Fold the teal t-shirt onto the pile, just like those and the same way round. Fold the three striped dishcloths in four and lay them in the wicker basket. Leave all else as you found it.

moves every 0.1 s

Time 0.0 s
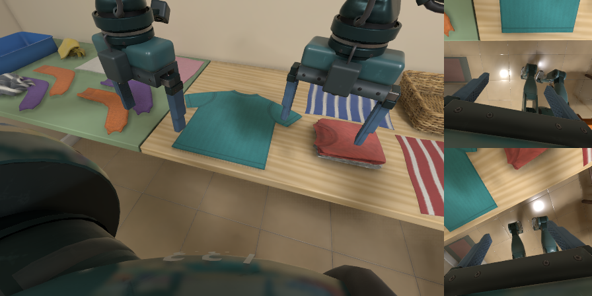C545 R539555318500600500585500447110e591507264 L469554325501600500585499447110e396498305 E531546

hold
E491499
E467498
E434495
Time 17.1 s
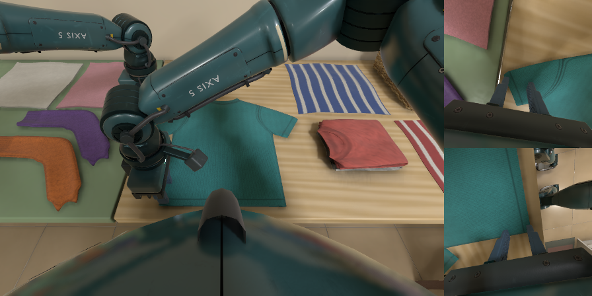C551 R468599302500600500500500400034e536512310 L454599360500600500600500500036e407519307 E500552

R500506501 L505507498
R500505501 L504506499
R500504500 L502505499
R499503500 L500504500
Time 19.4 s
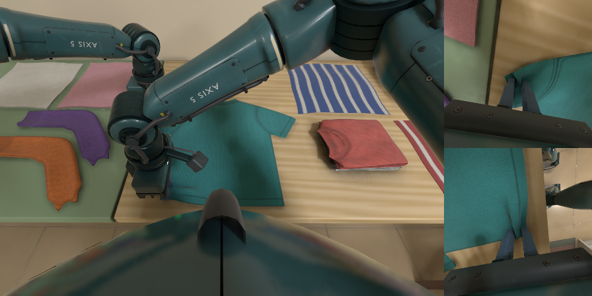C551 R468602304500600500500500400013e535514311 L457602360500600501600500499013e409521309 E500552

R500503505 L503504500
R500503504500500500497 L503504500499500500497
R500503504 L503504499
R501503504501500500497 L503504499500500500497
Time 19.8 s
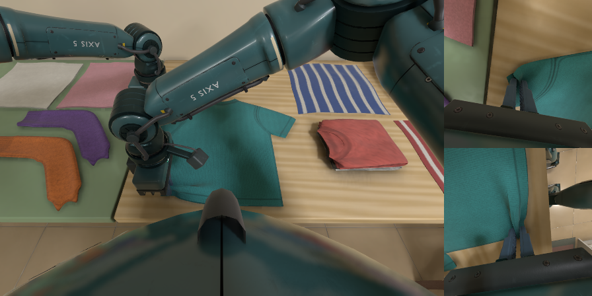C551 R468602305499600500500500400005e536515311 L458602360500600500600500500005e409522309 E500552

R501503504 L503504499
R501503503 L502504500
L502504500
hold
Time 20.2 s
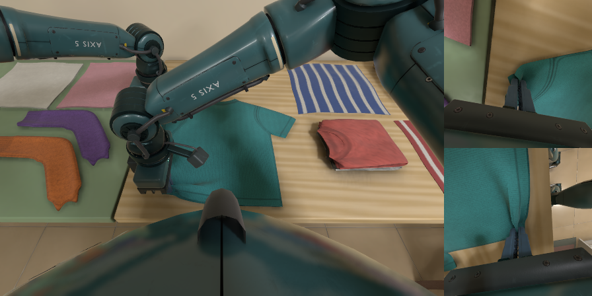C551 R468602306499600500500500400004e536515311 L459602360500600501600500500004e410522310 E500552

hold
hold
hold
hold
hold
hold
L500505499
hold
L501504499
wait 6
L500505499
hold
L500504499
hold
R501503501500500499500
hold
hold
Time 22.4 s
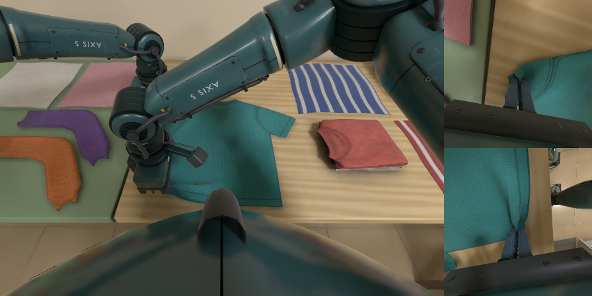C551 R468602306500600500500500400004e536515311 L459602360500600501600500500004e410522309 E500552

hold
L500505499
hold
hold
L500504499
hold
hold
hold
hold
L500505499
hold
hold
L500504499
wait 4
L500505499
hold
hold
L500504499
hold
hold
hold
L500505499
hold
hold
L500504499
hold
hold
hold
R501501501500500501500 L501502499
R501500501500500502500 L501499499499500501500
R502497501500500504500 L503495500499500502500
R503495500500500505500 L504490500500500503500
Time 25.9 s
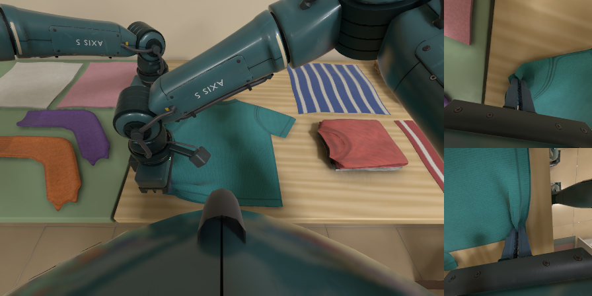C551 R468602306497600500500500400004e538515311 L460601359498600500600502500004e411521310 E500552

R503493500500500507500 L507486500500500503500
R504492500500500507500 L509484500500500503500
R506492500500500507500 L510484500500500503500
R507492500500500508500 L511485500500500503500
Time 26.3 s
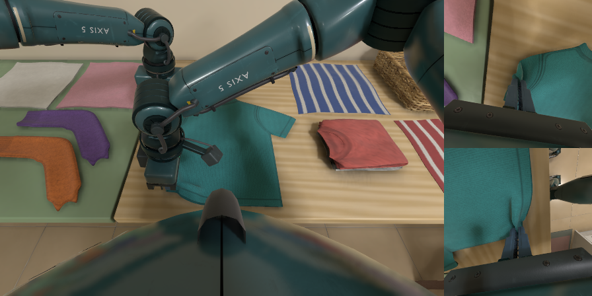C551 R470598306487599500500500400004e546513312 L463595359494600500600506500004e414517310 E500552

R507493500500500508500 L514486500500500503500
R508493500500500507500 L515488500500499504500
R509494500500500507500 L516489500500500504500
R509494500500501507500 L517490500499500503500
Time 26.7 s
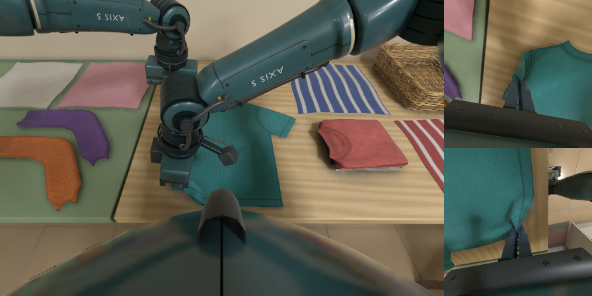C551 R473595306476597500500500400004e555512312 L469590359489599500599511500004e421515312 E500552

R510496500500500507500 L518492500499500503500
R511496500499500507500 L518494500500500503500
R511497500499500508500 L519495500500500503500
R511498500500500508500 L520496500500500503500
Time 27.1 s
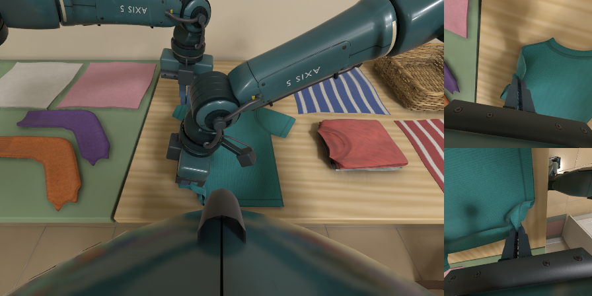C551 R478593306465594500500500400004e566512311 L477587359484599500599516500004e429514313 E500552

R511499500500500507500 L520499499500500503500
R510499500500500507500 L520501500500500503500
R510500499500500507500 L519502500500500503500
R511502499500500507500 L519504500500500504500
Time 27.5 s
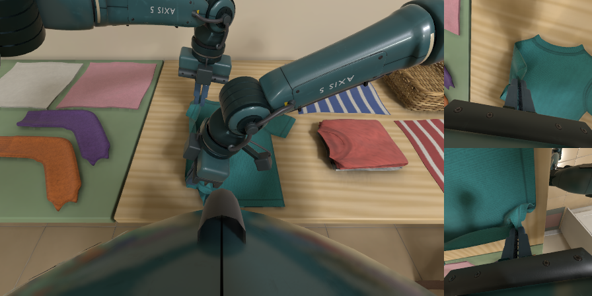C551 R482593306455590500500500400004e576514310 L485587359480598500598520500004e439515314 E500552

R510503500500500507500 L518506500500500504500
R510503500500500508500e521508494 L517507499500500503500
R509503500500500508500 L516508500500500503500
R508504500500500507500 L515510500500500503500
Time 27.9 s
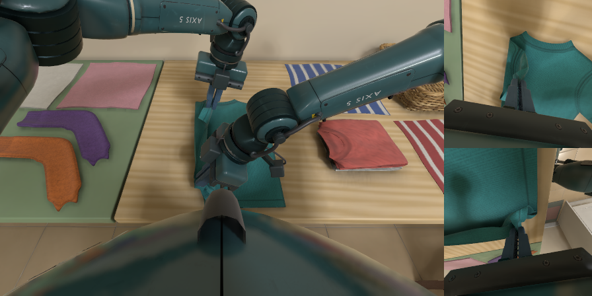C551 R486594306446584501500500400004e586518307 L493590359475597499597525500004e449519315 E500552

R508506500499500507500 L514512500500500503500
R507506500499500507500 L512512500500500503500
R506507499500500508500 L511514499500500503500
R505507499500500508500 L509514500500500503500
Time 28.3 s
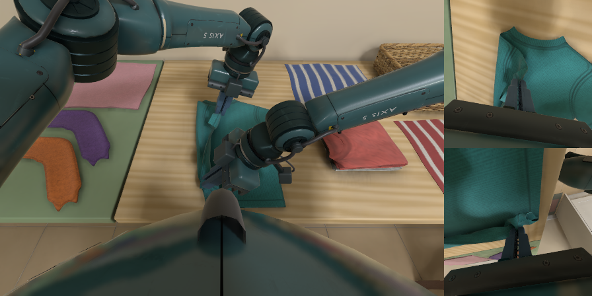C551 R489597306437578500500500400004e593524304 L498595359470595499596530500004e458524314 E500552

R504507500500500507500 L507514500500500503500
R503506500500500505500 L505512500500500503500
R502505500500500504500 L503510499
R501504500500500503500 L501507500500500502500
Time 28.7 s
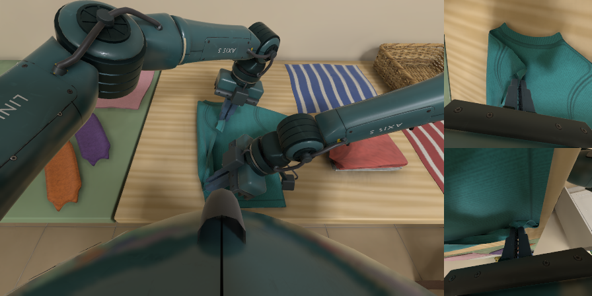C551 R491599306430572500500500400004e598529302 L500600359467594499594533500004e463529313 E500552

hold
hold
hold
hold
L503497500501501499509
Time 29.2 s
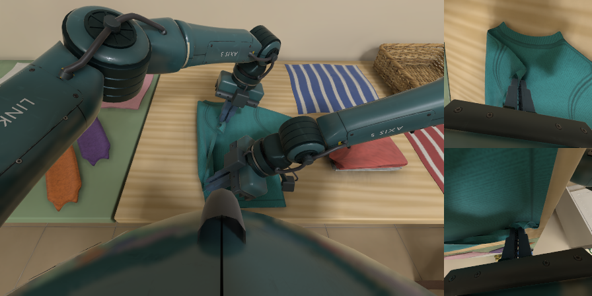C551 R491599306429570500500500400004e598530302 L500601359466594499594535500004e464530313 E500552

L505495500501501499518
R501502500 L505495500
L505497500500500500514
L505498500
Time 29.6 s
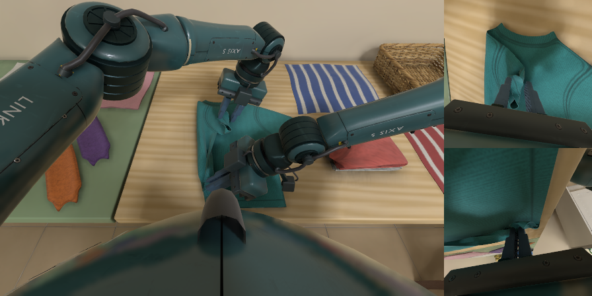C551 R491599306429570500500500400004e598530302 L502599359466594500594534500031e465528312 E500552

L504499500500500500509
L504499500
L505499500
hold
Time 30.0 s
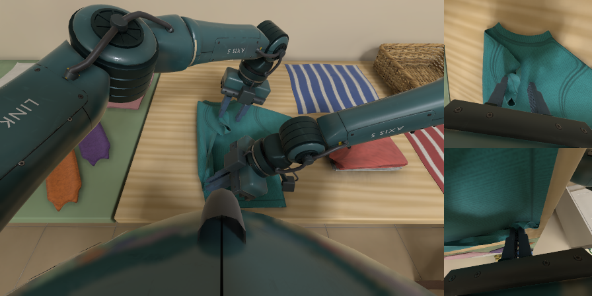C551 R491599306429570500500500400004e598530302 L504599359466594500594534500040e467529311 E500552

hold
hold
L499499500
L499499500500500499503
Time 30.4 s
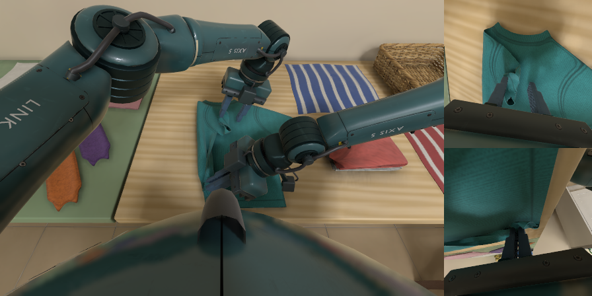C551 R491599306429570500500500400004e598530302 L504598359466594500594534500040e467529311 E500552

L499498500500500498500
L498498500500500497504
L498498500500500496500
L498499500500500496503
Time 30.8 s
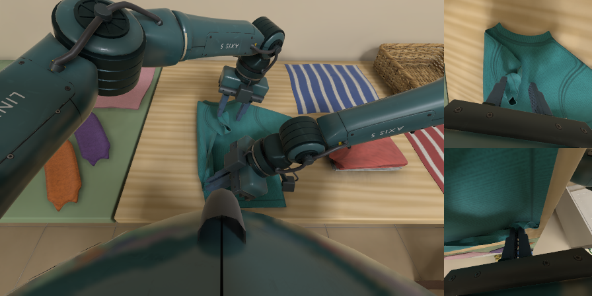C551 R491599306429570500500500400004e598530302 L504598358471596500596529500047e464527313 E500552

L498499500500500496500
L497498500500500495503
L497498499500500494500e485491503
L498499499500500494500
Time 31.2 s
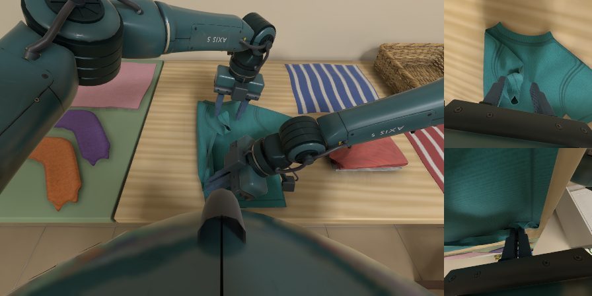C551 R491599306429570500500500400004e598529302 L503597358478598500598522500050e458524314 E500552

L498500499500500494500
L498499499500500494505
L498499499500500494500
L498500499500500494503
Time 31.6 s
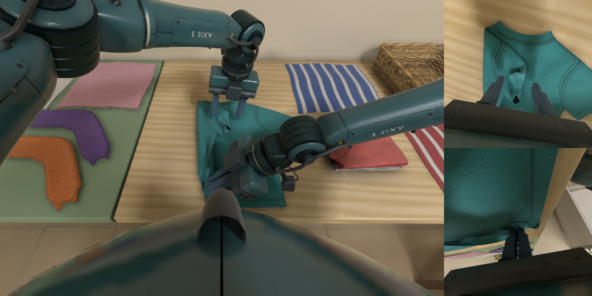C551 R491599306429570500500500400004e598529302 L502596358487599500599513500058e451522315 E500552

L498500499500500495500
L499500500500500495500
L499500500500500494500
L499501499500500494500
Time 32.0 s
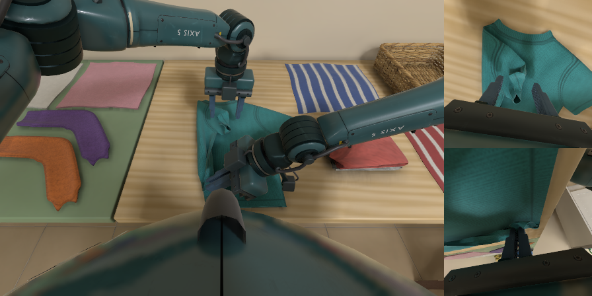C551 R491599306429570500500500400004e598529302 L501596357495600500600505500058e446522315 E500552

L499502499500500494500
L500503499500500494503
L499504499500500494500
L499505498500500494500
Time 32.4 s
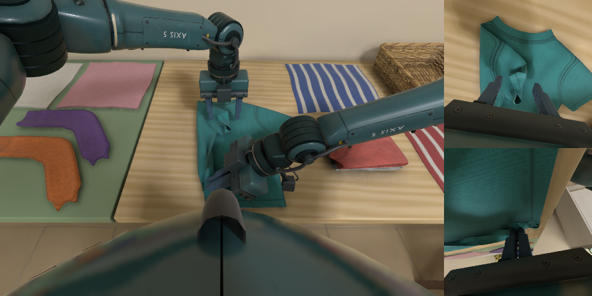C551 R491599306429570500500500400004e598529302 L501597357504600501600496500061e440522316 E500552

L500505498500500494500
L500505499500500495500
L501504500499500495500
L502503500500500495500
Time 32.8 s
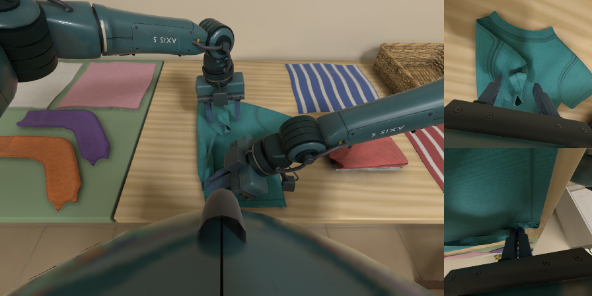C551 R491599306429570500500500400004e598529302 L501599356512599500599488500061e435524316 E500552

L508502500500500497500
L515501500
L519501500
L519500500
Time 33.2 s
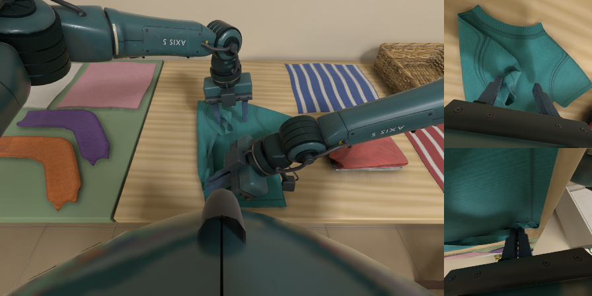C551 R491599306429570500500500400004e598529302 L507600356513599500599487500061e439526316 E500552

L518500500
L519500500
L519500500
L519500500
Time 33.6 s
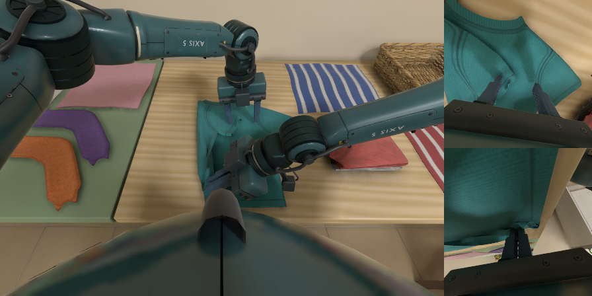C551 R491599306429570500500500400004e598529302 L515599356513599500599487500061e446527316 E500552

L517501500
L514500500
L511499501
L509497500
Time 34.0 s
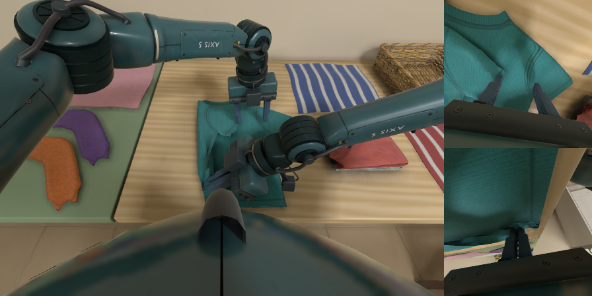C551 R491599306429570500500500400004e598529302 L521599356513599500599487500061e453528315 E500552

L507493500
L506489500
L504488501
L503490500
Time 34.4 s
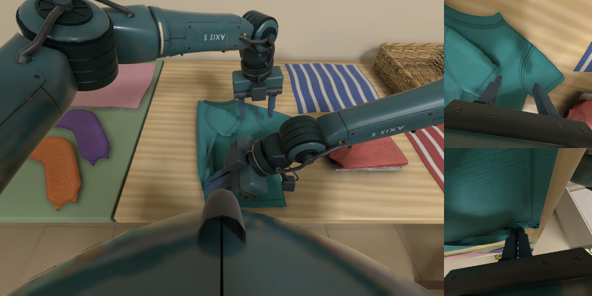C551 R491599306429570500500500400004e598529302 L523595356513599500599487500061e455527315 E500552

L501492500
L501494500
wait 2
L500500500
hold
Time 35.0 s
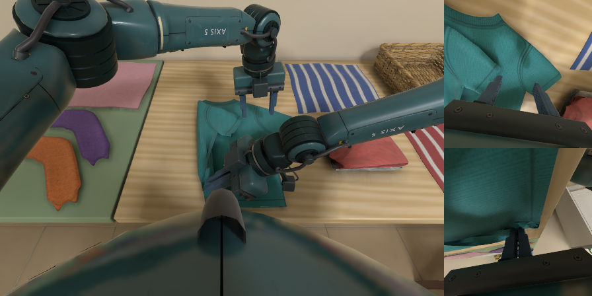C551 R491599306429570500500500400004e598529302 L523593356513599500599487500061e455526315 E500552

L499499500500500500497
L494496500
L488492500500500501494
L480487499500499503500e485485500
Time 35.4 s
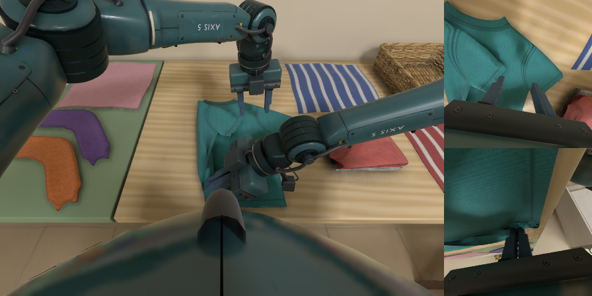C551 R491599306429570500500500400004e598529302 L520590356512599500599488500053e452524315 E500552

L473483498500500504494e481481500
L466479497500500505500
L461477496499500505494
L459479495499500506500
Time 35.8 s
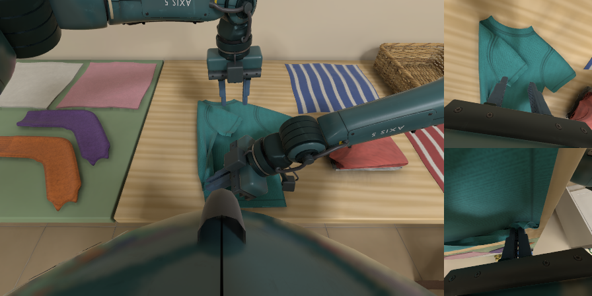C551 R491599306429570500500500400004e598529302 L505582355505600500600495500041e442516314 E500552

L459483494499500505497
L458488493500500504500
L458490492
L459492491e463489489
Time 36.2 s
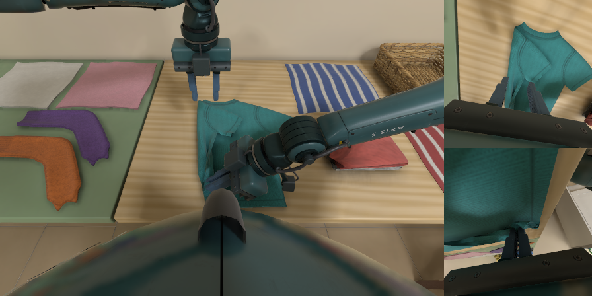C551 R491599306429570500500500400004e598529302 L487576351501600501600499500038e427510312 E500552

L458493491499500501496e464490487
L458494490
L458494489
L457494489
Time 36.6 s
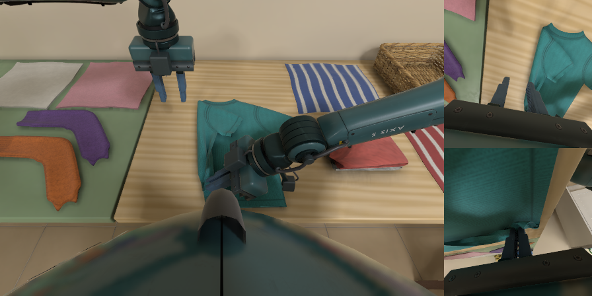C551 R491599306429570500500500400004e598529302 L469574347501600500600499500034e411507306 E500552

L457494488500500500496
L457496487
L457496486e466499475
R499501500500500497500 L456496485e468499473
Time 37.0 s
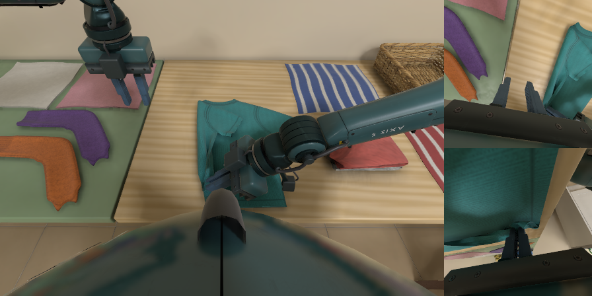C551 R491599306429571500500500400004e598529302 L451572342501600500600499500030e395507296 E500552

R498499500500500495500 L456497484499500501496
R496496500500500492500e484486508 L455498483
R493494500500500490500e477480511 L457498483
R490494500500500489500e473481512 L460499484
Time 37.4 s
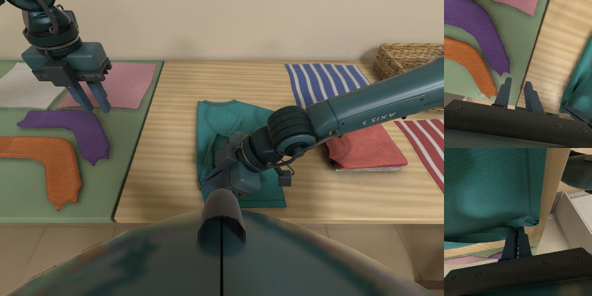C551 R488598306438578500500500400004e593525305 L433571335500600500600500500026e381510283 E500552

R489495501500500489500 L465499485
R489495501500500489500 L474500489
R487495500500500489500 L482500492500499500497
R486497500500500489500 L491500496
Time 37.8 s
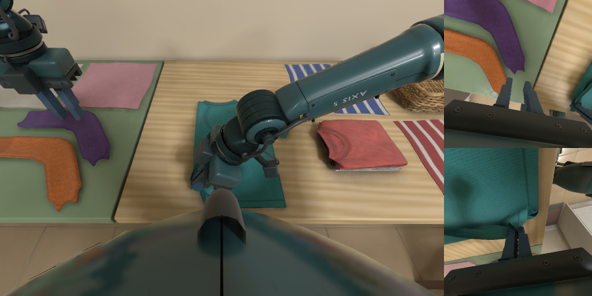C551 R483596306452587500500500400004e581518309 L422571330501600500600499500023e374514274 E500552

R485499500500500489500
R485500501500500489500
R485501500500500490500
R485502500500500490500
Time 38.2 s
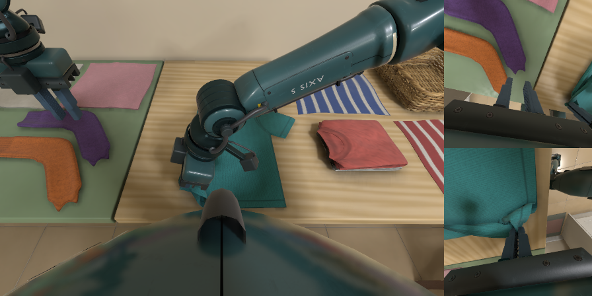C551 R477596306466594499500499400004e566514312 L422571330501600500600499500023e373514273 E500552

R485503500501500489500
R486505500501500489500
R487506500500500489500
R488507500500500490500
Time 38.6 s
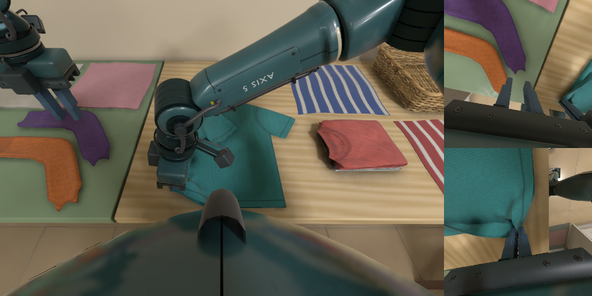C551 R471598306482598500500500400004e552514313 L422571330500600500600500501023e373514273 E500552

R489507500500500490500
R491508500500500489500
R492508500500500489500
R494507500501500492500
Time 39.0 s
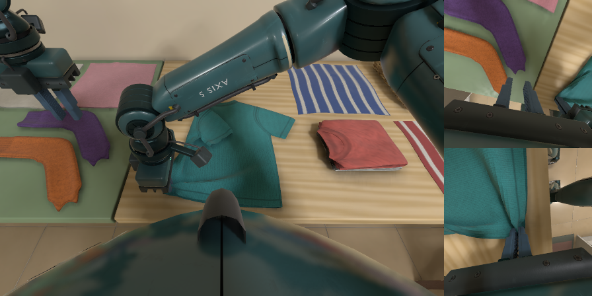C551 R467601306497600499500499400004e539515311 L422571330501600500600499501023e374514273 E500552

R497505500501500495500
R499502500500500497500
hold
hold
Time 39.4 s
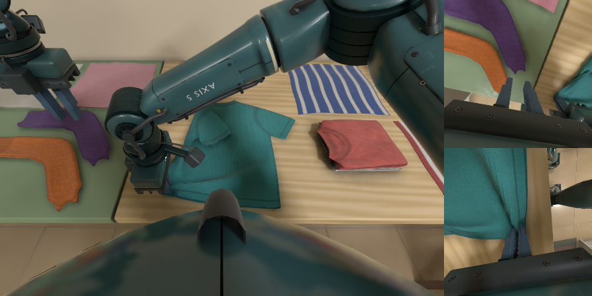C551 R467602306501600500500500400004e535516311 L422571330501600500600499500023e373514273 E500552

hold
R500501499500500501506
R500501497500500501513
R500501496
R500500497501500500507
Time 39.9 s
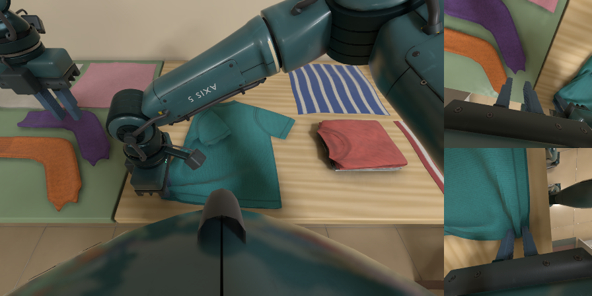C551 R467602305500600500500500400017e535516311 L422571330501600500600499500023e373514273 E500552

R500500496
R500501496500500500506
R499501496
R499500496500500500507
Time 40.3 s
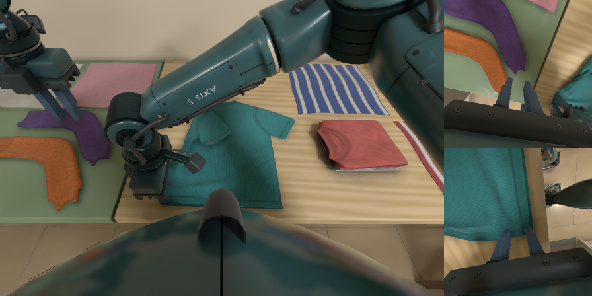C551 R467603303500600500500500400029e535516310 L422571330501600500600499501023e373514273 E500552

R500500496
R500500497500500500506
R500501497
R500501496
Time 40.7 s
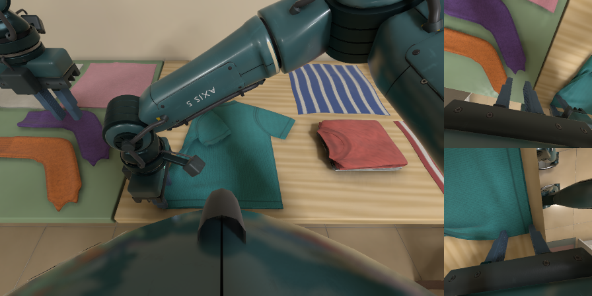C551 R467602302500600500500500400042e534515310 L422571330501600500600499501023e373514273 E500552

hold
hold
hold
hold
R501493500
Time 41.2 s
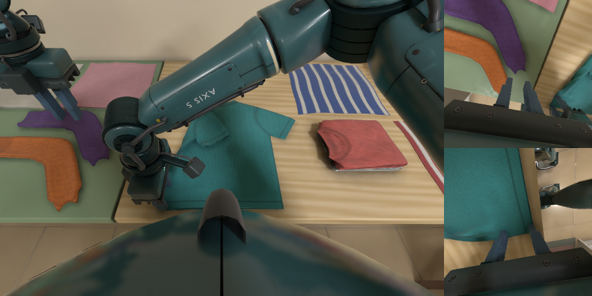C551 R467603301500600500500500400042e534515310 L422571330501600500600499500023e373514273 E500552

R501486499
R502479500e506486497
R504475500499499500497e509484497
R508474501499494500500
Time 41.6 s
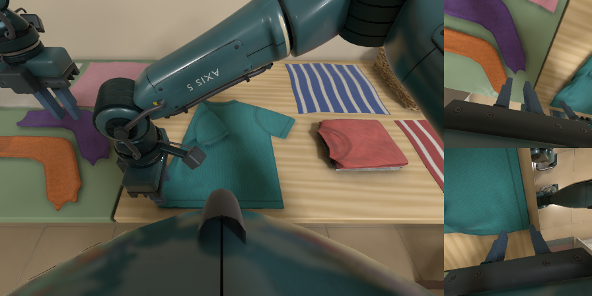C551 R468594301500600500501500400042e537510309 L422571330501600500600499501023e374514273 E500552

R512476502500488500500
R516477505500484500500
R519477508500483500497
R523479510500484500500
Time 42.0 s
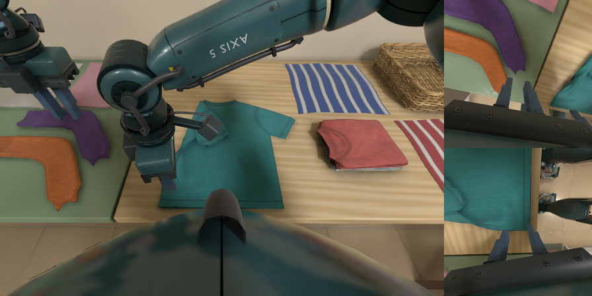C551 R474584303499600500521500402036e546505309 L422571330501600500600499500023e374514273 E500552

R526481511500484499500
R529483512500483499500
R531484513500483500496
R532487514499484500500
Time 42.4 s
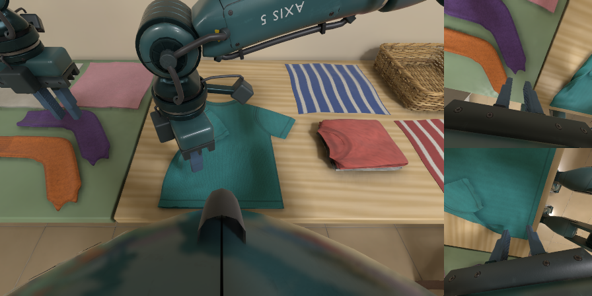C551 R486576308499600500544500410032e560503309 L422571330501600500600499500023e374514273 E500552

R533488514499484500500
R533490514500484499500
R534491513500483499497
R533493512500483500500
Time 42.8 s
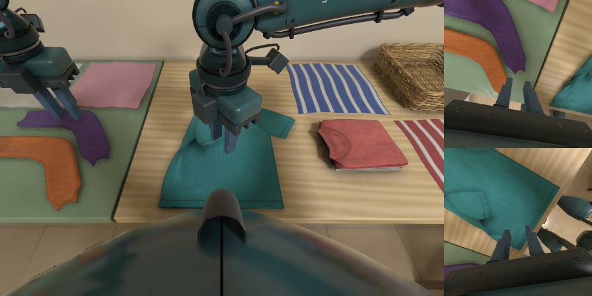C551 R500572314500600500565500424029e575505307 L422571330501600500600499500023e373514273 E500552

R533494512500484500500e532502490
R534494512500484500500
R535494511500483499500
R536495511500483499500
